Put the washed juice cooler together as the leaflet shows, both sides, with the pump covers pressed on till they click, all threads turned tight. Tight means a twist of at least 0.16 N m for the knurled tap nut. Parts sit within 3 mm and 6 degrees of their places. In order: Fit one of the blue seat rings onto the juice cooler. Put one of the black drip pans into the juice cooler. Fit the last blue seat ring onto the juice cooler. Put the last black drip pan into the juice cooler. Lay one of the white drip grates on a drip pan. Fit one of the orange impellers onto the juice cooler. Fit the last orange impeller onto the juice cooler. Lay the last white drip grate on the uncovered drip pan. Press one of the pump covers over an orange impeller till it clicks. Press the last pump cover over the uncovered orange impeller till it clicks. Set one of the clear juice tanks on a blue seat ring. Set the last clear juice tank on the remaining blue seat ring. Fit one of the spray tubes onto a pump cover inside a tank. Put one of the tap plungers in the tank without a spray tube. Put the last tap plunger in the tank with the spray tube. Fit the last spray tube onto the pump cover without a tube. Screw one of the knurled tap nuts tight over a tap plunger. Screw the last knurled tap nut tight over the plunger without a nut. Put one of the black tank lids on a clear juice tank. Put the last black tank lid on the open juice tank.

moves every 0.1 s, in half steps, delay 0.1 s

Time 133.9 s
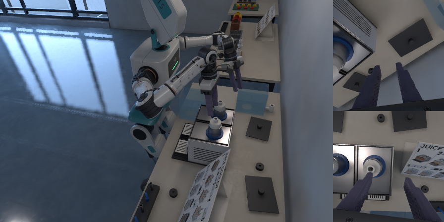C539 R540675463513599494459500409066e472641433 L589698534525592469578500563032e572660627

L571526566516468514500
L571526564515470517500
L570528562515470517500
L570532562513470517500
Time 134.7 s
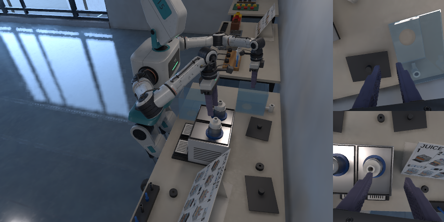C539 R540675463513599494459500409066e472641434 L620712562505600497540501592032e572661623

L511544510503492505500
R500500500 L502526501
L502508499499498498500
hold
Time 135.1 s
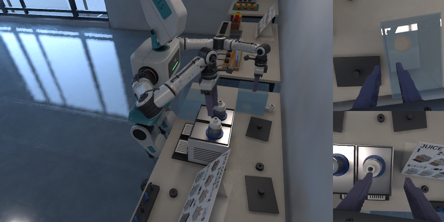C539 R540675463513599494459500409066e472641434 L624721566499600501532500595032e572664619

L499500498
L499502498
L499516498e501498502
L499534498e499512502
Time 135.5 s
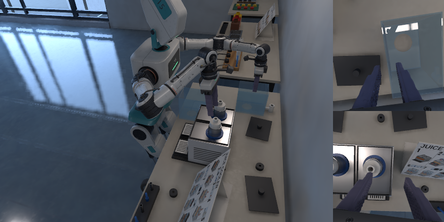C539 R540675463513599494459500409066e472641434 L624722566500600500531500595032e572664619

L499554498e497524505
L498570499
L500562500
L502542499
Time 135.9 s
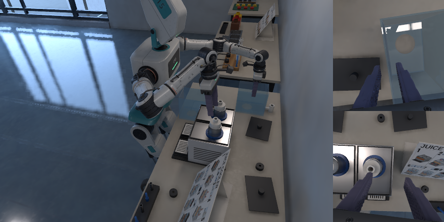C539 R540675463513599494459500409066e472641433 L623733565500600500531500595032e572668619

L500520500
hold
hold
L500500500500502500468
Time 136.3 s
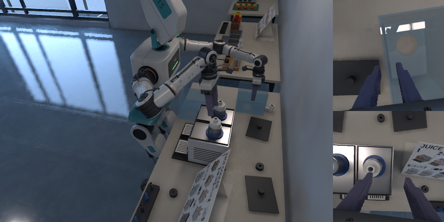C539 R540675463513599494459500409066e472641433 L624738565500600500531500595032e571671619

hold
hold
hold
hold
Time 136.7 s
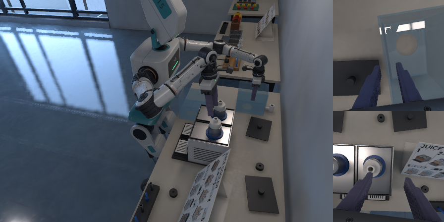C539 R540675463513599494459500409066e472641433 L624738565500600500532500595027e571671619

hold
hold
L500500500500500500500
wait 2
L500484500500502500500
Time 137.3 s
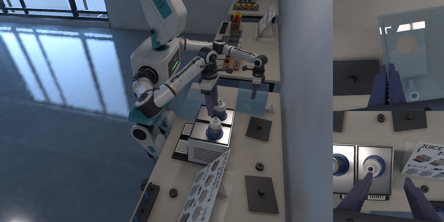C539 R540675463513599494459500409066e472641433 L624738565500600500532500595003e571671619

L498468501500508500500
L498452499502518499500
L495442497501528498500
L495438495501534498500
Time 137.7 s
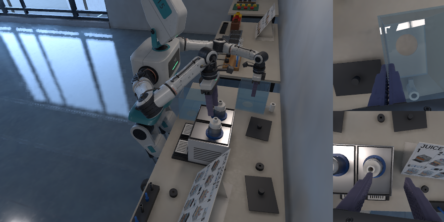C539 R540675463513599494459500409066e472641433 L623732565499600499541501591003e571669620

L496438499502536499500
L495440497502536499500
L495440495501534498500
L495440495501536498500
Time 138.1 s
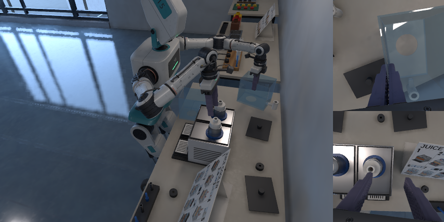C539 R540675463513599494459500409066e472641433 L622719564499600499565501576003e572663620

L495440497501536498500
L495442497501534498500
L495442497501536498500e498464492
L495440497501536498500e496462493
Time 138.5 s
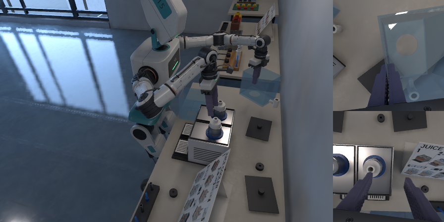C539 R540675463513599494459500409066e472641433 L621706564500600499584501555003e572657618

L495440497501534498500e496466486
L495440495501534498500e494468487
L495440497501536498500e493468489
L495440497501536496500e494468487
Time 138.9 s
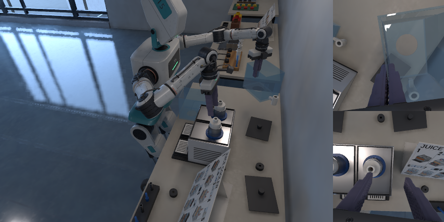C539 R540675463513599494459500409066e472641434 L619693563499600500596501529003e571650616

L495442497501534496500e493468487
L495442497501534498500e490466484
L495440495501536498500e488464478
L492440494499536498500e486466479
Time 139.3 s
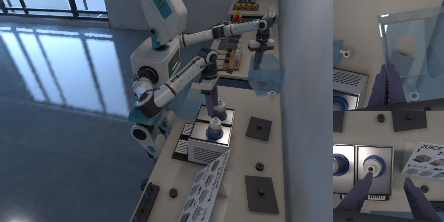C539 R540675463513599494459500409066e472641433 L618681562499600500600501502003e569642612

L490442494499536498500e487466481
L488444493499536496500e486462485
L482444488501534496500e481458484
L477448483501534496500e480456487
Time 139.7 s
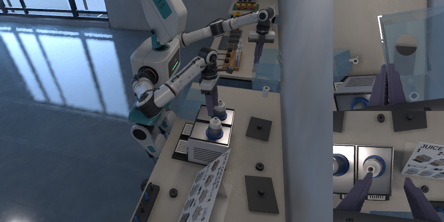C539 R540675463513599494459500409066e472641434 L615669561499600500596501473003e566635607

L472452481499536496500e482458494
L466460480498536499500e485466500
L461466477498534499500e488468501
L458472474499534496500e491476506
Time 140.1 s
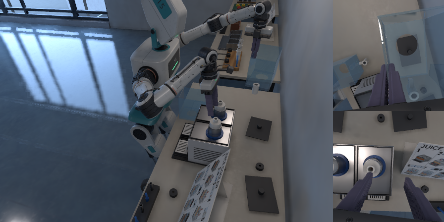C539 R540675463513599494459500409066e472641434 L608660557500600500585500448003e562626605

L455478473499536496500e494482508
L454486473498536499500e492480510
L451492472498536501500e488476509
L451494472498536499500e489476507
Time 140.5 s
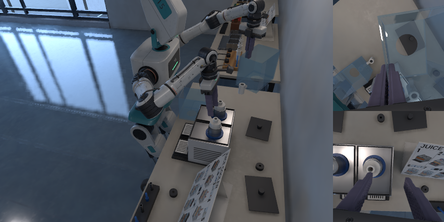C539 R540675463513599494459500409066e472641434 L598657551500600500567500426003e559622606

L451494472499534498500e491484505
L451496472498534499500e494486502
L451496470498536501500e487482499
L451496472498536501500e488484495
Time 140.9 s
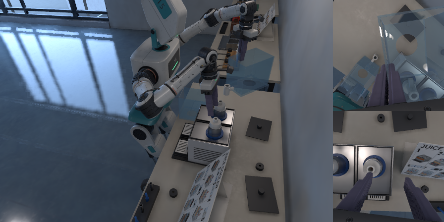C539 R540675463513599494459500409066e472641434 L587656544501600500544500410003e557618607

L451496472498536499500e494490493
L451496470498536499500e494494493
L451496472498536501500e493494489
L451496472498536501500e494496487
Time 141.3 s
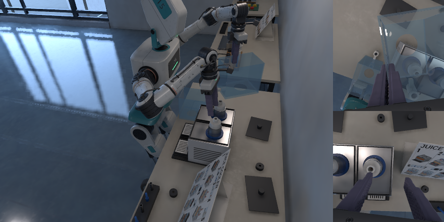C539 R540675463513599494459500409066e472641434 L576656538501600501517501401003e555616605

L451498472498534501500e494498487
L451498472498534501500e493498483
L453498471498536501500e493498483
L453500471496534501500e493498483
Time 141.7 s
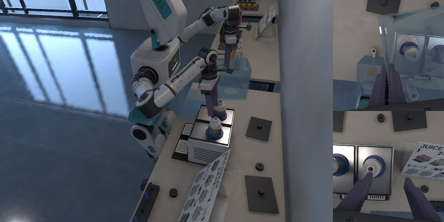C539 R540675463513599494459500409066e472641434 L565656532501600501489501401003e553615601

L456504474496532501500e496500485
L471512483498522501500e502504491
L487520491498510501500e508508500
L498516499e507506504
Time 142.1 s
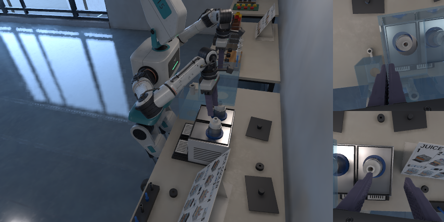C539 R540675463513599494459500409066e472641434 L557659527501600501469501405003e552616598

Le503502503
hold
L498494499
L498496499497500503500
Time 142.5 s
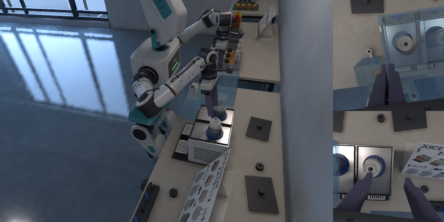C539 R540675463513599494459500409066e472641434 L557661527501600500469501405003e553616598

hold
L500502500
L500510500
L499522498
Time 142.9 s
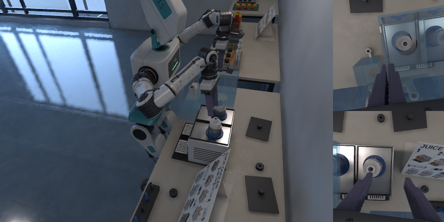C539 R540675463513599494459500409066e472641434 L557661527500600500469500405003e554617598

L499534498
L499542498499502502500e515514509
L498548501e515516509
L498544501e515518509
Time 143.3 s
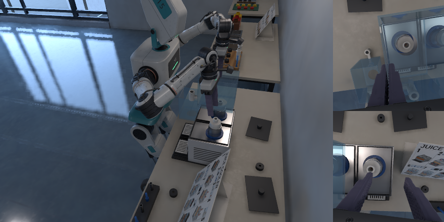C539 R540675463513599494459500409066e472641433 L557670526499600500468500405003e556620599

L500532500e510512508
L500524500
L498524501
L498532501
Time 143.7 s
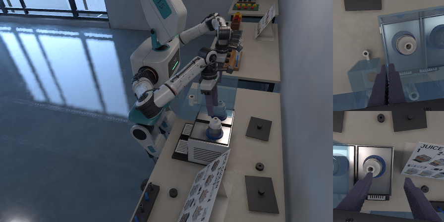C539 R540675463513599494459500409066e472641433 L557678526499600500468500405003e558623601

L499544498
L500544500
L498532501
L500520500
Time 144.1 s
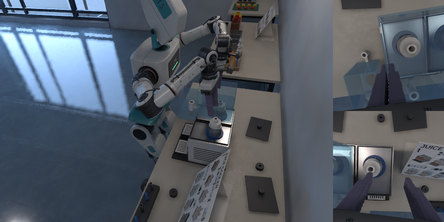C539 R540675463513599494459500409066e472641433 L557688527499600500468500405003e561627601

L499516498
L498510501
L498502501
hold
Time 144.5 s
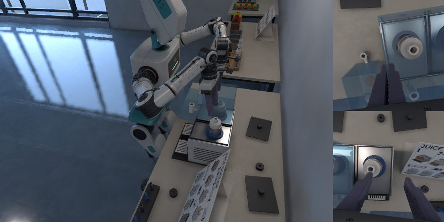C539 R540675463513599494459500409066e472641433 L557691527500600500468500405003e562629601

hold
L499502498500500500513
hold
hold
L500502500
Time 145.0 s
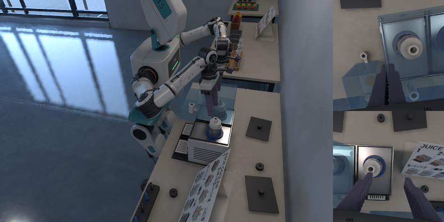C539 R540675463513599494459500409066e472641433 L557691526500600500468500405003e562629601

hold
hold
L500490500e497490503
L500472500e492482502
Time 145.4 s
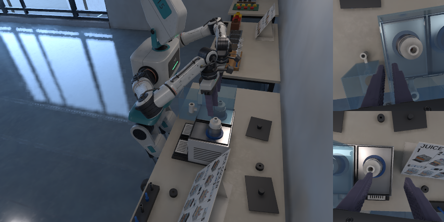C539 R540675463513599494459500409066e472641433 L557691526500600500468500405016e562629601

R501500510500496500465 L501446502e488476501
R503498528500490500500 L502422506e482470501
R506494554501480502500 L510428528e489472522
R507492581502472501500e529470517 L523460564e507486558
